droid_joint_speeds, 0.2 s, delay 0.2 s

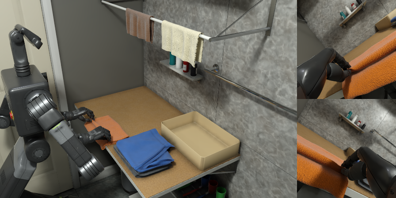R joints 26 34 -93 119 -56 -85 99, 352 -59 839, 68 9 -73, 73 -1 68, 0, tips 16 38 125, 23 53 127, 6 53 127, -13 47 122, -28 49 109. L joints -31 17 -17 125 -62 -25 69, 352 175 838, 68 -1 -73, -73 1 -68, 1, tips 14 -38 124, 20 -53 126, 3 -55 127, -12 -47 121, -27 -49 109. Torso joints 331. Base. Camera -149 -1363 1806, 46 76 -46, 85 -52 -1

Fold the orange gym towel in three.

[0.00, 0.00, 0.00, 0.00, 0.00, 0.01, 0.00, 1.00, 0.000, 0.000, 0.000, 0.000, 0.000, 0.000, 0.000, 0.000, 0.000, 0.000, 0.000, 0.000, 0.000, 0.000, 0.000, 0.01, 0.01, 0.00, 0.00, 0.02, -0.01, -0.01, 1.00, 0.000, 0.000, 0.000, 0.000, 0.000, 0.000, 0.000, 0.000, 0.000, 0.000, 0.000, 0.000, 0.000, 0.000, 0.000, 0.000, 0.000, 0.000, 0.00]
